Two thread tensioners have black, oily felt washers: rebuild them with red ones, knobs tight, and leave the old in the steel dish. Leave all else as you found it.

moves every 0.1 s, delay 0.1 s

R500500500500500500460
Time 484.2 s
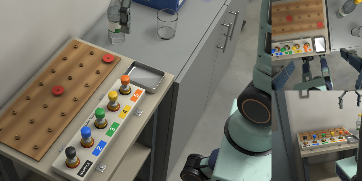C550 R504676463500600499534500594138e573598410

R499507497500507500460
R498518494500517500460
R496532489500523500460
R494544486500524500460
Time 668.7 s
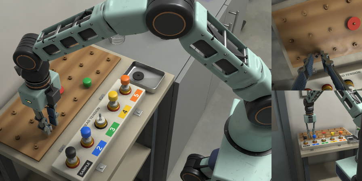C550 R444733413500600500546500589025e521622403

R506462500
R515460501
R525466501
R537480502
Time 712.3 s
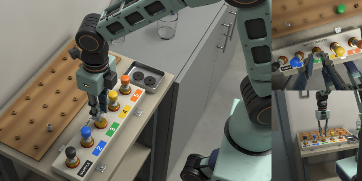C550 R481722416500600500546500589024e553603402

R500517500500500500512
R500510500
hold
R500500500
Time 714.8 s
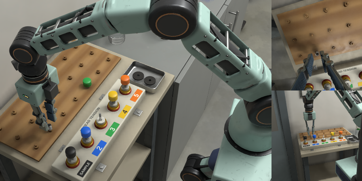C550 R444729413500600500546500589025e522621401

R500505501
R501511502
R501514501
R500513500
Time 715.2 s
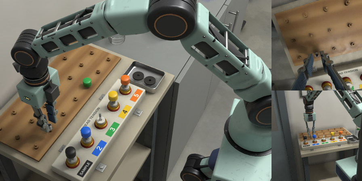C550 R444732413500600500546500589025e522622401

R500508500
hold
hold
R500500500500500500484
hold
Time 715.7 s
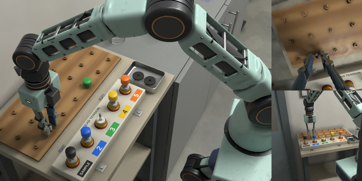C550 R444734413500600500546500589025e521623401

hold
hold
hold
hold
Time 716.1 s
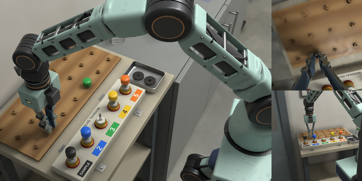C550 R444734413500600500546500589012e521623401

R500500500500500500496
hold
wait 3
R500491500
R501480500
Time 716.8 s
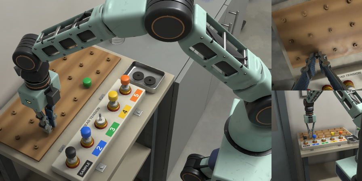C550 R444734413500600500546500589012e521623401

R503466500
R507457500
R519457501
R532466502
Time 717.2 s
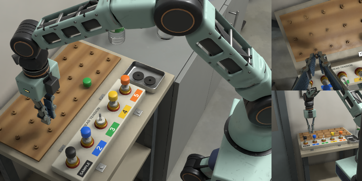C550 R445721413500600500546500589012e526618401

R545481502
R551494502
R554501502
R552503502
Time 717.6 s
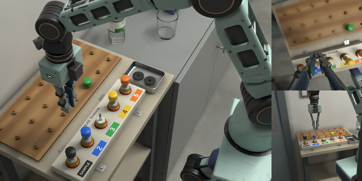C550 R463712414499600500546501589012e543607401

R539509502
R523513501
R510512501
R503507500
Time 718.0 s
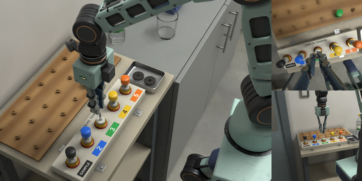C550 R480715415500600500546500589012e556602402

hold
hold
R500500500
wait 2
R500501500
R500502500
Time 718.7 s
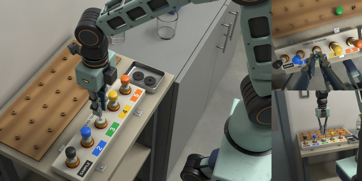C550 R481717416500600500546500589012e555602402

R500504500
R500506500
R500505499
R500503499
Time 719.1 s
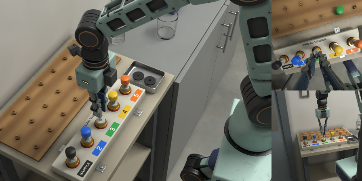C550 R481719416500600500546500589012e554602402

hold
hold
hold
R500505501
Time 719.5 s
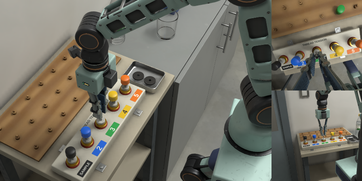C550 R481719415500600500546500589012e554602402

R500511501
R500514500
R500513500500500500513
R500508500
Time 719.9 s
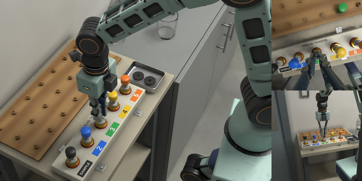C550 R481724415500600500546500589012e552603402

hold
hold
hold
hold
R500490500
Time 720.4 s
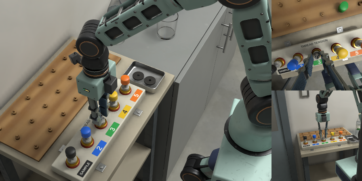C550 R481725415500600500546500589025e551603402

R500479502500500500513
R497472510
R493472520
R489481533
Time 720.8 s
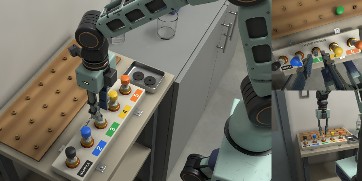C550 R480718417500600500546500589035e554602403

R487492542e484506506
R486500546
R485502546
R485506546
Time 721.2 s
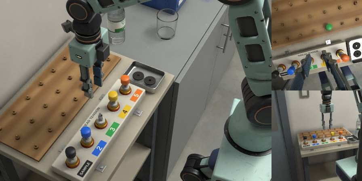C550 R475712433500600499546500589038e549604406

R486511544
R488521538
R491529530
R494529517
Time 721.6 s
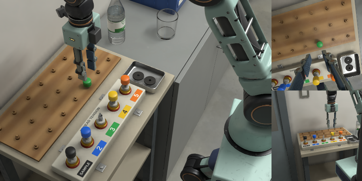C550 R468718452501600499546501589038e537611413

R497523507
R499514501
R500507500
R500503500
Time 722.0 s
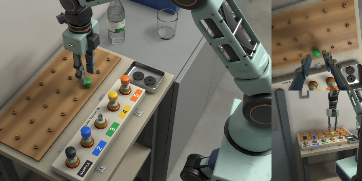C550 R467728457501600499546500589038e532615416

hold
hold
hold
R500505499
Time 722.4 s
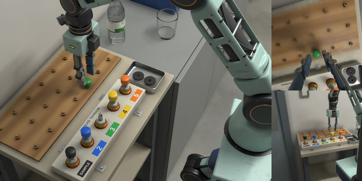C550 R467728457500600500546500589038e531615416

R500511499
R500513499
R500512500
R500507500
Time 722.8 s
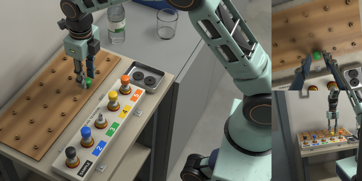C550 R467733457500600499546500589038e530616417

hold
R500500500
R500500500500500500480
hold
hold
